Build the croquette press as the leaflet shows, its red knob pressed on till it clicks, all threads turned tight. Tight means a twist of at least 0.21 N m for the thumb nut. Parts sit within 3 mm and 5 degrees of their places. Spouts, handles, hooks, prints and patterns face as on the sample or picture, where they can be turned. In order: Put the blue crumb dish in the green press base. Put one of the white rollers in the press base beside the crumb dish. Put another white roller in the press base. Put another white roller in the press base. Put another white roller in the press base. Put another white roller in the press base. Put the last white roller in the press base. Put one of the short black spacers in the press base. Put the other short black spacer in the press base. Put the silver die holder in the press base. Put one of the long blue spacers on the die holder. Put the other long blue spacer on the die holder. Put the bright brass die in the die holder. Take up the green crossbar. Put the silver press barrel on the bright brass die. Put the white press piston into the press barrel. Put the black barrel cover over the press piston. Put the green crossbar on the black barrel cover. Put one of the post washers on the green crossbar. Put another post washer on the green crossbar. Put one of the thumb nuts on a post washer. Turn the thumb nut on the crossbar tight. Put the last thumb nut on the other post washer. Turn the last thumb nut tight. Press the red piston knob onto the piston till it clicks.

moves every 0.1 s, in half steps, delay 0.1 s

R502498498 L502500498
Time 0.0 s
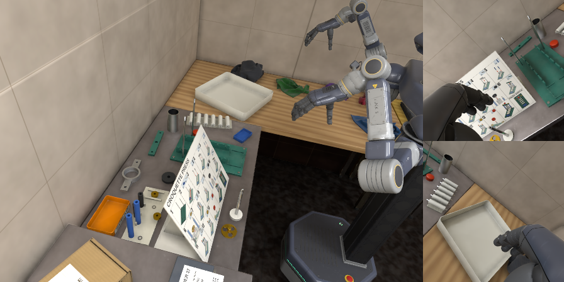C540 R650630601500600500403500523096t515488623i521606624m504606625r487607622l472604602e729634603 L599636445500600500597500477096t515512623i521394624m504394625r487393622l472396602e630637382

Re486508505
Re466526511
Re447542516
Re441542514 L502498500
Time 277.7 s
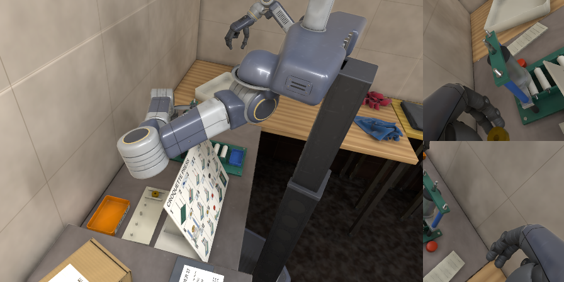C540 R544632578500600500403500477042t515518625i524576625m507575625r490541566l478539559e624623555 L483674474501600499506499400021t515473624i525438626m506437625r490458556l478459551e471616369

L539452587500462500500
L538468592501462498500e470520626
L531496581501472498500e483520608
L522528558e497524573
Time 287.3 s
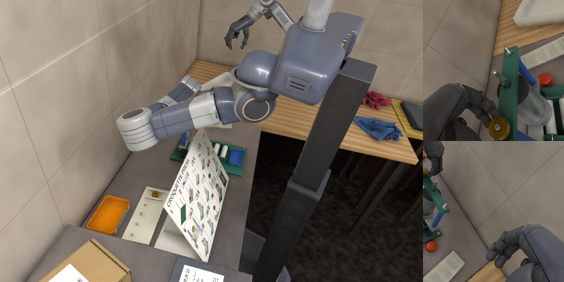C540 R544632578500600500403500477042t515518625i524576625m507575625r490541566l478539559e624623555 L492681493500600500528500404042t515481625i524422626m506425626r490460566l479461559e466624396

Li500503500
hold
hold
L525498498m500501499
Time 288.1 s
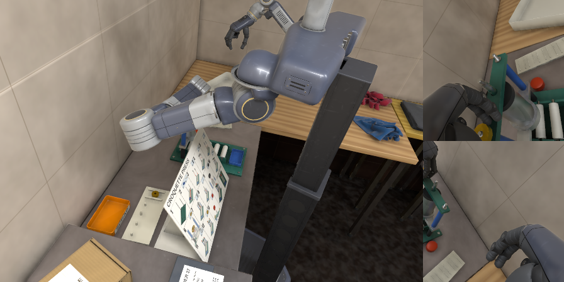C540 R544633578500600500403500477042t515518625i524576625m507575625r490541566l478539559e624623555 L499680491500600500528500404042t515481625i524425626m506424625r490460566l479461559e467626396

L486500457m499505499e500488456
L457500464e500478450
L431502474e499470452
L433504496m499497501e495474478
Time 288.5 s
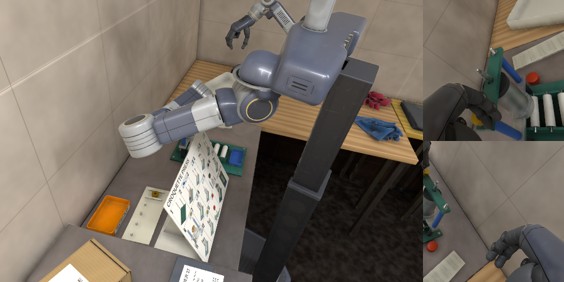C540 R545632578500600500403500477042t515518625i524576625m507575625r490541566l478539559e624623555 L493680483500600500528500404038t515481625i524427626m506430624r490460566l479461559e467622386

L456502518i500499500m500497501e492486506
L479500532i500495500m500497501e493498528
L498500537i500493500e492502538
L523500538i501492500e496510546
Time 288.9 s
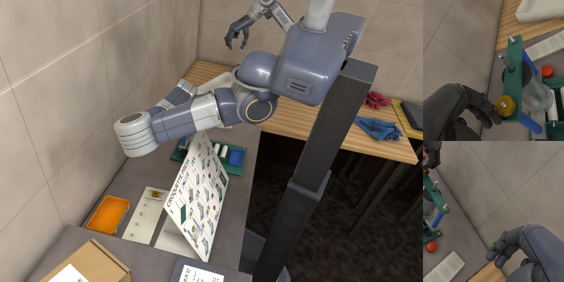C540 R544632578501600500403501477042t515518625i524576625m507575625r490541566l478539559e624623555 L486681488500600500528500404038t515481625i523429625m506426625r490460566l479461559e466621390

L544498532i501493501e499516548
L563498519e502518541
L563498503i501501500e504520529
L547498484i500503500m501503499e505514507
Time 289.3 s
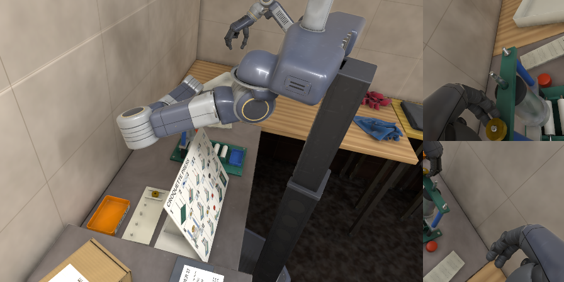C540 R544632578500600500403500477042t515518625i524576625m507575625r490541566l478539559e624623555 L494681493500600500529500404044t515481625i524422626m505422626r490460566l479461559e466624398

L530500468i500503500e504508485
L506500458i500503500m501505499e503498466
L486502460e502492457
L456500466m499503500e500478450
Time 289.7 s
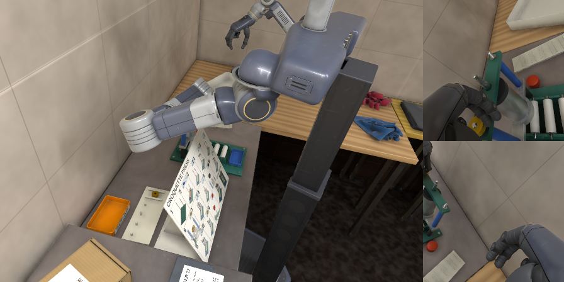C540 R545632578500600500403500477042t515518625i524576625m507575625r490541566l478539559e624623555 L500680487500600500528500404041t515481625i524425626m508425625r490460566l479461559e467625392

L432502475e497468453
L433504496
L455504517m499497501
L474502531i500495500m500498500
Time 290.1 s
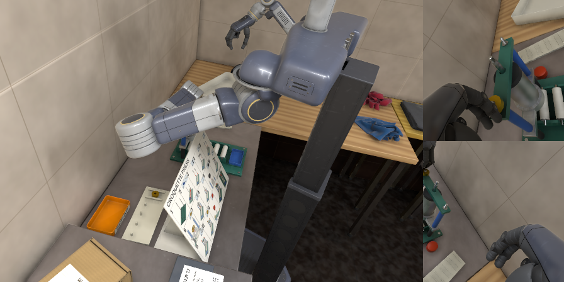C540 R544632577500600500403500477042t515518625i524576625m507575625r490541566l478539559e624623555 L489681484500600500528500404037t515481625i524431625m506428625r490460566l479461559e466620386

L496500539i500493501m500498500
L523498538i501492501
L546498533i501493501
L563498519i502496500e501516543
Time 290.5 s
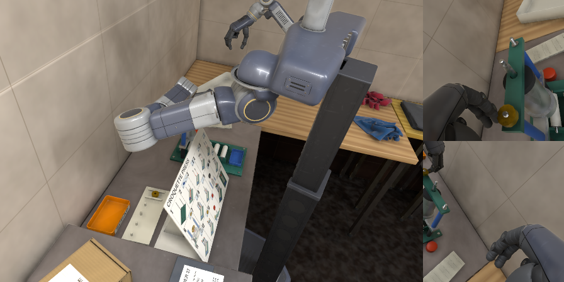C540 R544632578501600500403501477042t515518625i524576625m507575625r490541566l478539559e624623555 L488681491500600499529500404042t515481625i523423626m506426625r490460566l479461559e465622395

L563498503i501501500e503514531
L548500486i500503500e502512507
L531500469m501507499
L505500460i500503500m500505499
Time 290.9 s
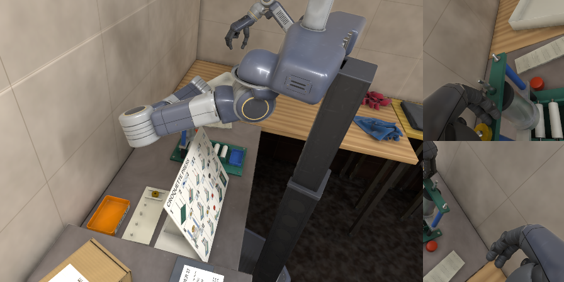C540 R545633578500600500403500477042t515518625i524576625m507575625r490541566l478539559e624623555 L499681491500600500528500404043t515481625i524424626m507422626r490460566l479461559e466624397

L486500460m500504499
L459500465
L432500472m498505499
L424502491e495470475
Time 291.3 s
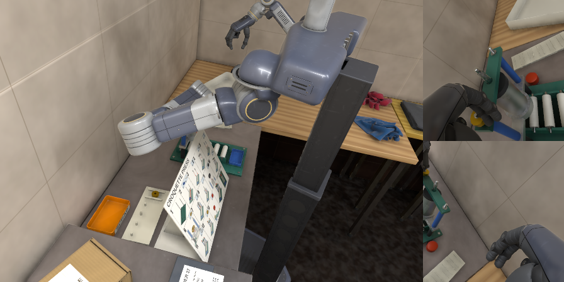C540 R545632578500600500403500477042t515518625i524576625m507575625r490541566l478539559e624623555 L494680483500600500527500404038t515481625i524426626m508430624r490460566l479461559e467621386

L449504515m498497501e491478508
L470502532m500497501
L497500541i500494501
L525496539i500498500
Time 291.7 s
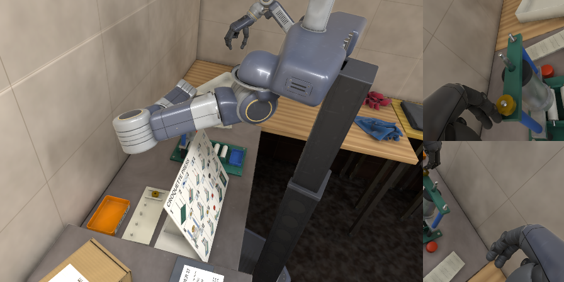C540 R543632578501600500403501477042t515518625i524576625m507575625r490541566l478539559e624623555 L486681487500600500528500404039t515481625i524427626m506427625r490460566l479461559e465619391

L544496529i500498500m500499500
L537498515
hold
Li500501500
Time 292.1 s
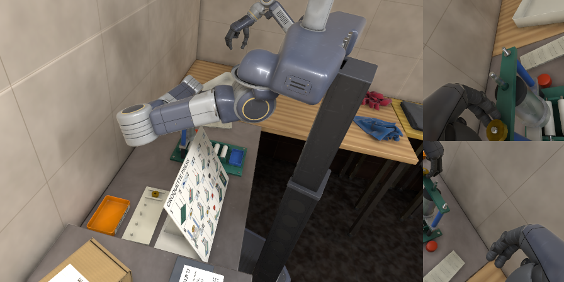C540 R545632578500600500403500477042t515518625i524576625m507575625r490541566l478539559e624623555 L492681494500600500528500404041t515481625i523424626m506425625r490460566l479461559e465621397

hold
Li500501500
Lm500501500
L500498500t500491500i500509500
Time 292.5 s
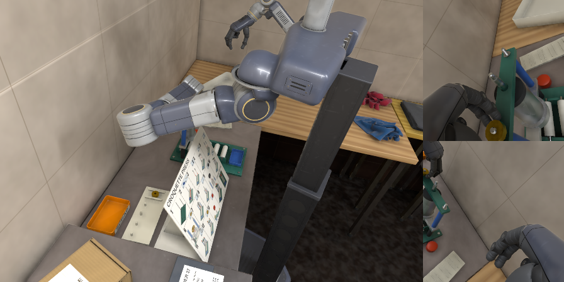C540 R544632578500600500403500477042t515518625i524576625m507575625r490541566l478539559e624623555 L492681493500600500528500404041t515481625i523425626m506425625r490460566l479461559e465621397

L499498504t500487500i500513500
L498498506t500494500i500507500m500501500
L497498503t501496498i499502498m500505499r500500499l500500499
Lt502488495i499505497m500510497r500500497l500500498
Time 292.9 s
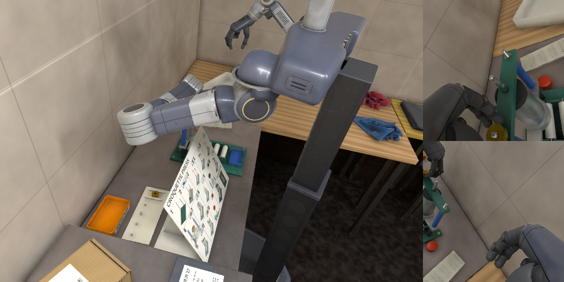C540 R544632578500600500403500477042t515518625i524576625m507575625r490541566l478539559e624623555 L491681495500600500528500404027t515472624i524433626m506427625r490460566l479461559e465621398

Lt501485495l501500497
L501498498t500492498i500502499m500502499r500500497
Lt500487496i499508498m500507498r500500497l501499498
Lt501483495i499510498m500508498r500500497l500500498
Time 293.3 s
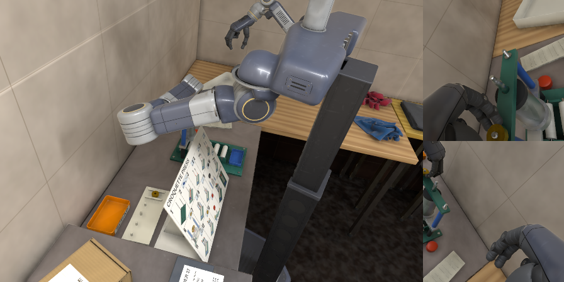C540 R544632578500600500403500477042t515518625i524576625m507575625r490541566l478539559e624623555 L491681495500600500528500404022t515470623i524433624m506432624r490460562l479460556e465621398

Lt501480493i499511497m499509497r500500497l500500498
L500498497500518500500t501481494i499509498m499508498r500500497l500500498e493476496
L501500496500548500500t502478492i498510497m500510497l500499498
L500500497500566500500t501477492i498511497m500510497r500499498l500499498
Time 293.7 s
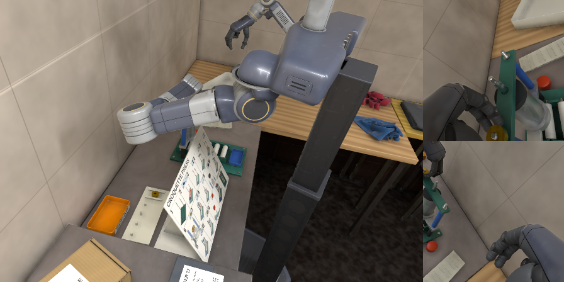C540 R544632578500600500403500477042t515518625i524576625m507575625r490541566l478539559e624623555 L491681495500600499518499402020t516470623i524435625m506434624r490460559l479460553e463616397

L500498497500568500500t500474490i498513496m500511496l500499498
L500498497500564500500t497471488i498515495m500511495r500499499
L501500498501562498500i498516495r500499499l500499499
L501498498501566498500t494472488m500511496e509554508
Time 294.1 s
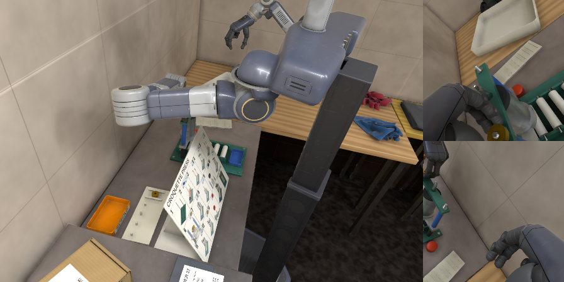C540 R544632578500600500403500477042t515518625i524576625m507575625r490541566l478539559e624623555 L491681495500600499464499407019t522469623i523434625m505436623r490459557l478459551e462608399

L503498497501572498500t492472488r499499499
L504498498501578498500
L504498498500586500500t489472488r500499499
L504500498500590500500
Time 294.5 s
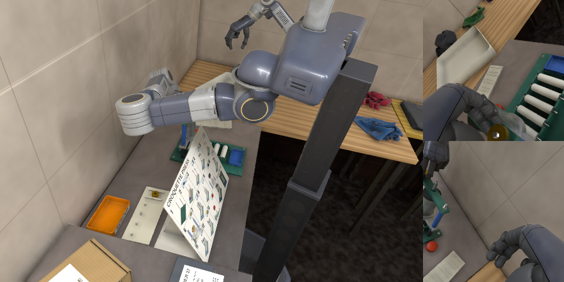C540 R544632578500600500403500477042t515518625i524576625m507575625r490541566l478539559e624623555 L491681495500600500425500434018t523468623i523434625m505437624r490458556l478458551e464618407

L503500497500588500500t487473488e510496584
L501498498502560501500t484473488m502511495
L497498503502524501500t494472488i498515495m501514495
hold
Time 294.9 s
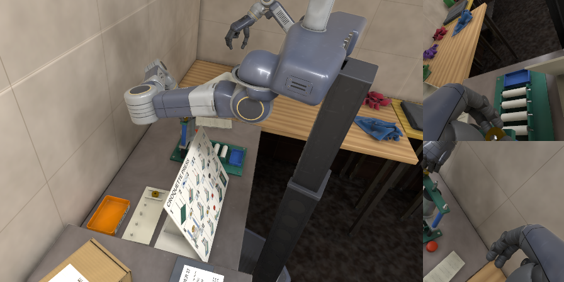C540 R545632578500600500403500477042t515518625i524576625m507575625r490541566l478539559e624623555 L491681494500600500402500479013t526465623i523438624m505436624r490457556l478458551e465618418

hold
L498498499t494479490i499515495m500514494
L502498494500500500500t493485494i499510497m500509496r500500501l501501501
L501498493t492503500i500498499m501499499r500503503l501502504
